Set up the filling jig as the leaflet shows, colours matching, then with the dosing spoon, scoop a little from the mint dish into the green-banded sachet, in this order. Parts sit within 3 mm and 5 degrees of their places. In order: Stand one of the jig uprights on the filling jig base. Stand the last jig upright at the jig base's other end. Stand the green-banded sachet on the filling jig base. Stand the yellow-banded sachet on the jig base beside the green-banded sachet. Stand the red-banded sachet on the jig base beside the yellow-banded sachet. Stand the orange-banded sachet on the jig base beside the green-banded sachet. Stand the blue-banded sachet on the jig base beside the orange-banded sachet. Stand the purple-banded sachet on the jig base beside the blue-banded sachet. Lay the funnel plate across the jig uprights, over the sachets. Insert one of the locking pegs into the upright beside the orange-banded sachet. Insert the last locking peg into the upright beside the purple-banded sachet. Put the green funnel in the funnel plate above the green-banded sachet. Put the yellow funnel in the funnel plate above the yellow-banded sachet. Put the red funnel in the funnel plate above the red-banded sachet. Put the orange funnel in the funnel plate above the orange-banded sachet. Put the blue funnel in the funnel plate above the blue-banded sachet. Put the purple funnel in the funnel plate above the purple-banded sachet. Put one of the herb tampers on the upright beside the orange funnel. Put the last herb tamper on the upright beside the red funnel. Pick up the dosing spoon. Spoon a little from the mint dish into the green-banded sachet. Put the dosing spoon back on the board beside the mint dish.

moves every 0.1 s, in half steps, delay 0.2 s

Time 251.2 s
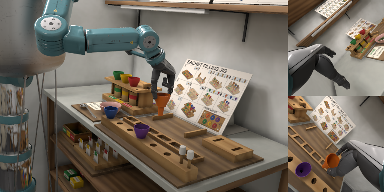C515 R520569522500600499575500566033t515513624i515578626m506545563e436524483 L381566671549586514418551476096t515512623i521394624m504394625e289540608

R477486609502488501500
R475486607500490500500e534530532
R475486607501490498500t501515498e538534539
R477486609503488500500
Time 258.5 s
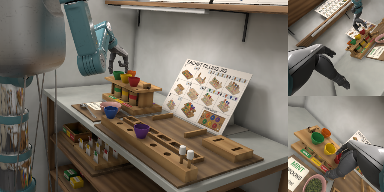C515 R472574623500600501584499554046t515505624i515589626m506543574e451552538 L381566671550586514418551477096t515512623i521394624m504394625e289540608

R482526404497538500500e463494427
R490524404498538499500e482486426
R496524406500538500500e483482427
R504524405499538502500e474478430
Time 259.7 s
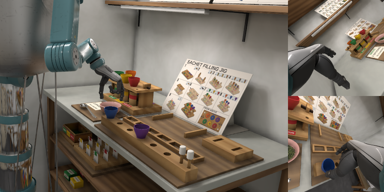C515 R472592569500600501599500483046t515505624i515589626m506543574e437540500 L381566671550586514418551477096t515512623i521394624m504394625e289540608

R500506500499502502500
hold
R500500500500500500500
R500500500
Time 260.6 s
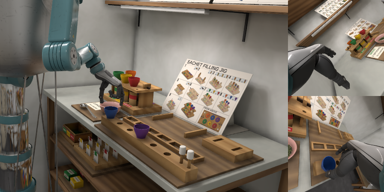C515 R473595568500600500598500482046t515505624i515589626m506543574e437540500 L381566671549586514418551477096t515512623i521394624m504394625e289540608

R500528500498498499500e515502503
R500518500e506500502
R500506500500500500500
R500500500
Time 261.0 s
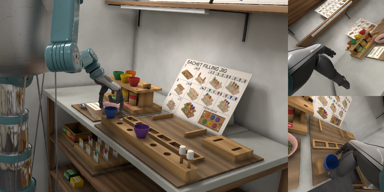C515 R472601568500600499599500483046t515505624i515589626m506543574e439541500 L381566671549586514418551476096t515512623i521394624m504394625e289540608

Rt500502500i500499500
Rt500508500i500493500
Rt500511500i500490500
Rt500505500i500495500
Rt500508499i501492499m500500499
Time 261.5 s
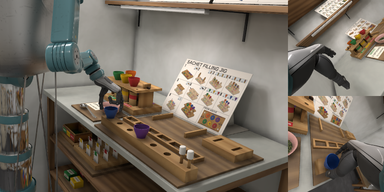C515 R472602568500600500598500483040t515509625i515585626m506543574e439541500 L381566671549586514418551477096t515512623i521394624m504394625e289540608

Rt501521497i502480497m500500497
Rt502534492i503467492
Rt503535491i504466491m500500497
Rt503536490i504465490m500500497
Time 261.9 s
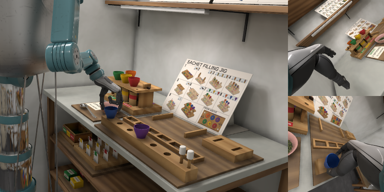C515 R472602568500600500598500483032t515515624i515580625m506543572e439541500 L381566671549586514418551477096t515512623i521394624m504394625e289540608

Rt503532492i504469492m500500497
Rt502527494i501473494m500500497
Rt502521496i502478496m500500497
Rt502516497i501483497m500500497
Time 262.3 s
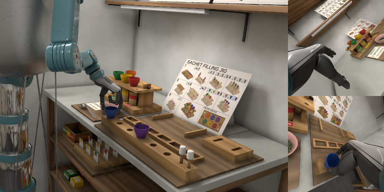C515 R472602568500600500598500483031t515516624i516580625m506543569e439541500 L381566671549586514418551477096t515512623i521394624m504394625e289540608

R500496500t501510499i501489499m500500497
R500480500t500509499i500491499m500500497
R502458501t500511499i501489499m500501498
R503430507t500517498i501485498
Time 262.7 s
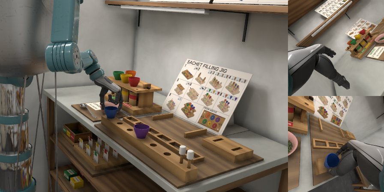C515 R472601568500600500598500482032t516514624i515580625m506543565e439541500 L381566671549586514418551477096t515512623i521394624m504394625e289540608

R506410519t501521496i502480497m500501499e516508516
R514414546t501522496i502479497e523530553
R523428575t501521496e521548591
R527436590t501520497i502480497
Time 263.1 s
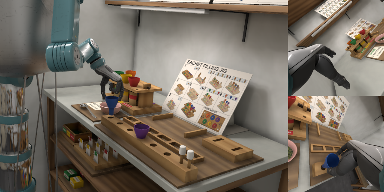C515 R473585571500600500598500483032t516515624i515580625m506545563e442543505 L381566671549586514418551477096t515512623i521394624m504394625e289540608

R529440594e501546633
R529442594t501518497i502482497e462540647
R526442595e447524654
R526442595t500517497i502483497e459504650
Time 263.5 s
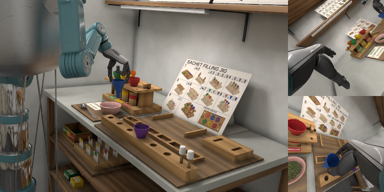C515 R479572590500600500598500482032t516515624i515580625m506545563e441553532 L381567671549586514417551476096t515512623i521394624m504394625e289540608

R527442593e478488641
R529442594e495476631
R529442594e507466621
R527442593t501519497i502481497e516456609
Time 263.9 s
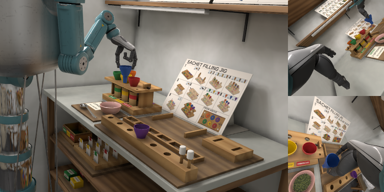C515 R485559610499600499598500482032t515515624i515580625m506545563e436551563 L381567671549586514418551476096t515512623i521394624m504394625e289540608

R527442593e523450599
R528444596e529444590
R529454597e539442577
R529488597503500500500e545450554
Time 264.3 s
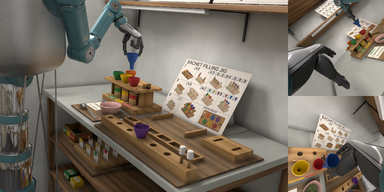C515 R491547630500600499598500482032t515515624i515580625m506545563e440540586 L381567671549586514418551476096t515512623i521394624m504394625e289540608

R528528589e532464535
R520568566e522486511
R511594543e515506489
R506600519e507516480
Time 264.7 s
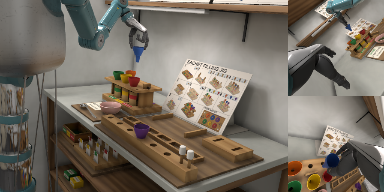C515 R497547650500600499598500482032t515515624i515580625m506545563e447532594 L381567671549586514418551476096t515512623i521394624m504394625e289540608

R503588507e498518482
R500562503
R500536500
R498518499
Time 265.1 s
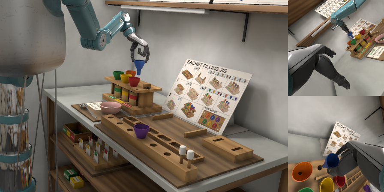C515 R498566654500600499598500482032t515515624i515580625m506545563e448535592 L381567671549586514418551476096t515512623i521394624m504394625e289540608

R498510499
hold
hold
hold
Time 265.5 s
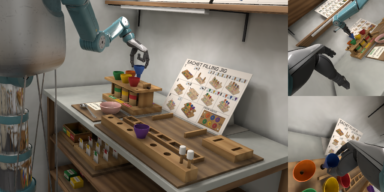C515 R498569654500600500598500482032t515515624i515580625m506545563e448535591 L381566671549586514418551477096t515512623i521394624m504394625e289540608

R497516500
R496532499501500498500
R497540500
R498540499
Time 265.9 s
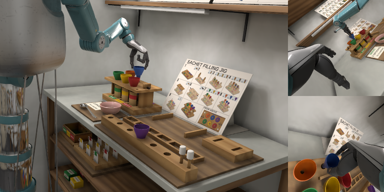C515 R497573654500600500598500482032t515515624i515580625m506545563e447536590 L381566671549586514418551477096t515512623i521394624m504394625e289540608

R500530500
R500520500
R500510500
R500506500
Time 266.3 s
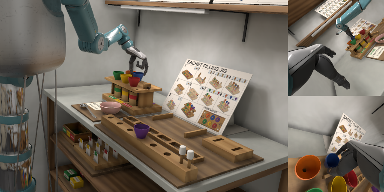C515 R497579654501600500598500482032t515515624i515580625m506545563e447537589 L381566671549586514418551476096t515512623i521394624m504394625e289540608

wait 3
Rt501510499i501490499
Rt499500500i500499500
Rt500499500i500501500
Rt500499500i500502500
Rt500498500i500502500
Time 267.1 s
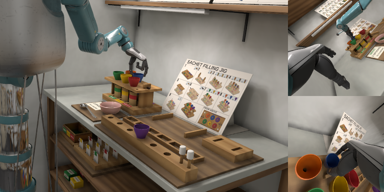C515 R497580654501600501598500482035t515513625i515581625m506545563e447537589 L381566671549586514418551477096t515512623i521394624m504394625e289540608

Rt500498500i500502500
Rt500494500i500505500m500499504
Rt500495500i500503500m500498507
Ri500502500m500498507
Rt500499500m500500506
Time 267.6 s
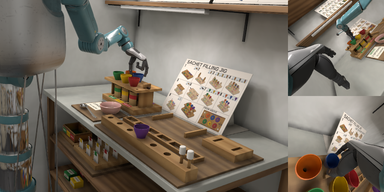C515 R497580654501600501598500482040t515509625i515585625m506544565e447537589 L381566671549586514418551477096t515512623i521394624m504394625e289540608

Rm500501505
hold
hold
R500480500
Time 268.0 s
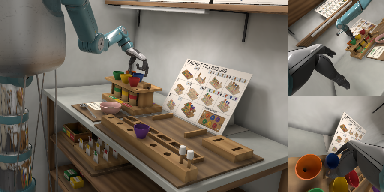C515 R497580654501600501598500482043t515507625i515586625m506543573e447537589 L381566671549586514418551477096t515512623i521394624m504394625e289540608

R499460492t500498500i500503500
R492456463
R487466429
R484486405
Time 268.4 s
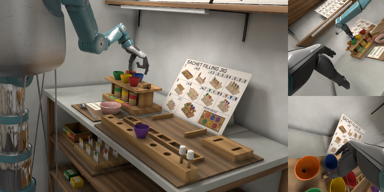C515 R497574653501600501598499483044t515506625i515587625m506544574e446539587 L381567671549586514418551476096t515512623i521394624m504394625e289540608

R483506392
R484518388e482546404
R487520387e483538400
R491520388e480528400
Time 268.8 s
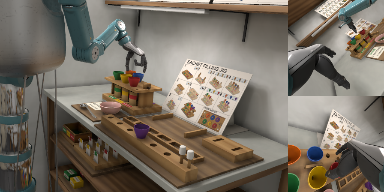C515 R493572632501600501598500483046t515505625i515589625m506544574e442549569 L381566671550586514418551477096t515512623i521394624m504394625e289540608

R494520388e480520400
R498520388e480514400
R503520389e480506400
R507520390e485496396
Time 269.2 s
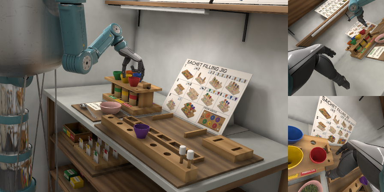C515 R492577609501600501598500483046t515505625i515589625m506544574e437554547 L381566671550586514418551477096t515512623i521394624m504394625e289540608

R512520390e510484382
R516518391e535470368
R519518391e546452363
R519520391e536440371
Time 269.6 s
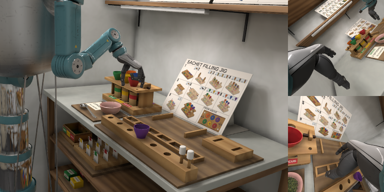C515 R493581585501600501598499483046t515505625i515589625m506544574e438551521 L381566671550586514418551477096t515512623i521394624m504394625e289540608

R520520392e514434387
R520518392499500502500e490436404
R520518392e476436417
R520518392e471436428
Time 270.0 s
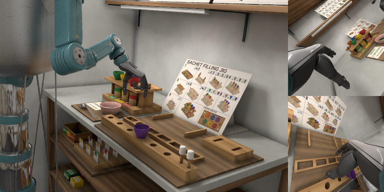C515 R498585562500600501598500482046t515505625i515589625m506544574e442537496 L381566671550586514418551477096t515512623i521394624m504394625e289540608

R520518392e469434436
R520518392e472436446
R521518395
R518520412e474462474
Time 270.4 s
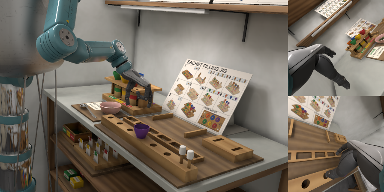C515 R502589539500600500598500483046t515505625i515589625m506544574e436523482 L381566671550586514418551477096t515512623i521394624m504394625e289540608

R513520433e479478488
R509518460
R504516481
R502510494
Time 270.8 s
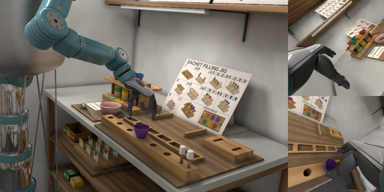C515 R505593521500600500598500482046t515505625i515589625m506544574e432517478 L381566671549586514418551477096t515512623i521394624m504394625e289540608

R500506500
hold
hold
hold
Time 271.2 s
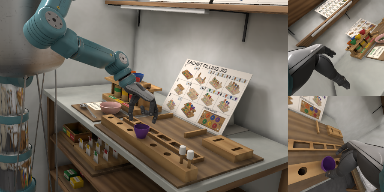C515 R506595520500600500598500482046t515505625i515589625m506544574e432518478 L381566671549586514418551476096t515512623i521394624m504394625e289540608

R500514500
R498528499
R498534499
R499532502
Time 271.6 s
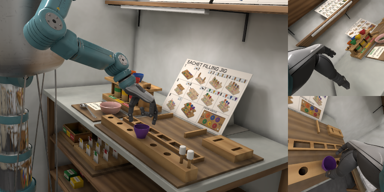C515 R506598520500600500598500482046t515505625i515589625m506544574e431519479 L381566671549586514418551477096t515512623i521394624m504394625e289540608

R500520500
R500506500
hold
Rt500502500i500497500
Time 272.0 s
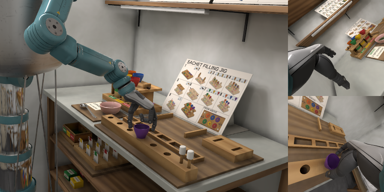C515 R506602520500600500598500482046t515505625i515589625m506544574e431522481 L381566671549586514418551477096t515512623i521394624m504394625e289540608

Rt500507500i500491500
Rt500502500i500498500
Rt501509500i501491500m500500499
Rt500501500i500498500m500500501
Rt500503500i500495500
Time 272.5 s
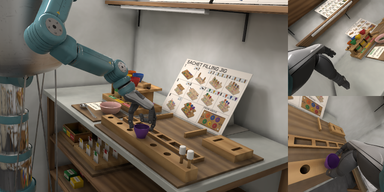C515 R506602520500600500598500482038t515510625i515583625m506544574e431522481 L381566671549586514418551477096t515512623i521394624m504394625e289540608

Rt500506499i500492499m499500500
Rt501521497i501479497m500500497
Rt503534492i504467491
Rt503535491i504466490m500500497
Rm500500497
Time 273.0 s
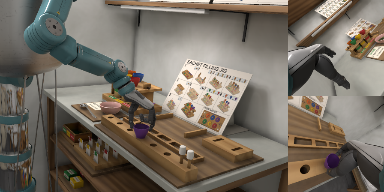C515 R506602520500600500598500482033t515513624i515578625m506544573e431522481 L381566671549586514418551477096t515512623i521394624m504394625e289540608

Rt502530493i502470492m500500497
Rt501525495i502475494m500500497
Rt501518497i502481497m500500497
Rt501514498i502486498m500500497
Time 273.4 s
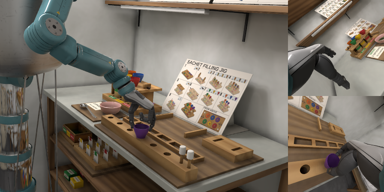C515 R506602520500600500598500482032t515514624i515578625m506544569e431522481 L381566671549586514418551477096t515512623i521394624m504394625e289540608

R500496500t500509499i501491499m500500497
R500480500t500507500i501493500m500500497
R500458500t500508499i501491499m500501498
R503430507t500514498i501486498e509464477
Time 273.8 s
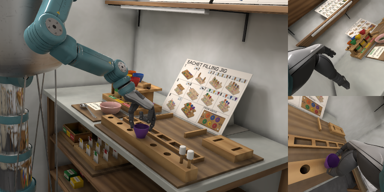C515 R506601520500600500598500482033t515513624i515579625m506544565e431521481 L381566671549586514418551477096t515512623i521394624m504394625e289540608

R503412520t501521497i502479496e519464480
R510414544t501524496i502477495e533484492
R516428570t501523496m500500499e541522515
R521446591t501521497i503479496e546562542
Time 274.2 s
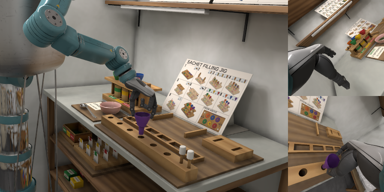C515 R506586523500600500598500482033t515513624i515578625m506545564e434515477 L381566671550586514418551477096t515512623i521394624m504394625e289540608

R524460601t501520497i503480496e547588568
R523470605t500519497i502481497e562582578
R522476607e578562580
R520478607e583548584
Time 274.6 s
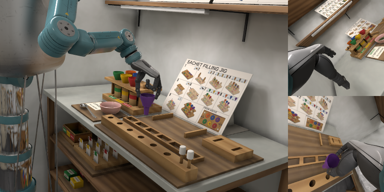C515 R511575542500600500598500482033t515513624i516578625m506545563e445530489 L381567671549586514418551476096t515512623i521394624m504394625e289540608

R518478609t501518498i502482497e579538588
R513478610e575530595
R508478609t501517498i502483497e567524599
R504478608e557518602
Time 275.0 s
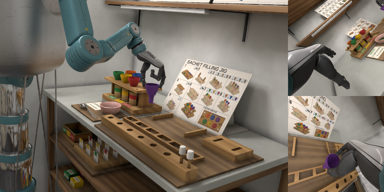C515 R515570566500600500598500482033t514513624i515578625m506545563e462539507 L381566671549586514417551477096t515512623i521394624m504394625e289540608

R501478609e550512606
R497478608e538508608
R493478610e530502610
R488478610e521496608
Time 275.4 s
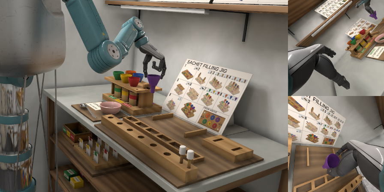C515 R516566589500600500598500482033t514513624i515578625m506545563e472542530 L381567671549586514417551476096t515512623i521394624m504394625e289540608

R485480607e503498613
R482482608e481500617
R481484609e476492613
R481496609e480484601
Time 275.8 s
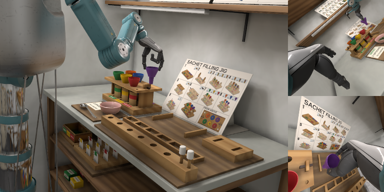C515 R513561612500600499598500482033t514513624i515578625m506545563e473542554 L381567671549586514417551476096t515512623i521394624m504394625e289540608

R483514603e480480587
R487534577
R492544546
R496540519
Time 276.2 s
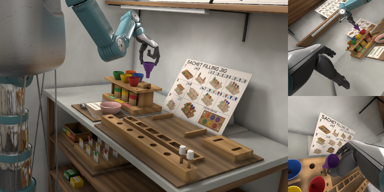C515 R509562634500600499598500482033t514513624i515578625m506545563e469538573 L381566671549586514417551476096t515512623i521394624m504394625e289540608

R498526506
R500514500
R500508500
hold
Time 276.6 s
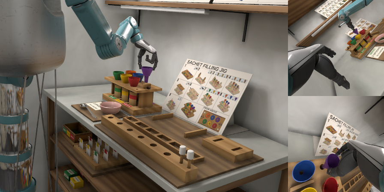C515 R509569639500600500598500482033t514513624i515578625m506545563e467539574 L381566671549586514418551477096t515512623i521394624m504394625e289540608

Rt502516498i501484498
hold
hold
R502516501i502485497
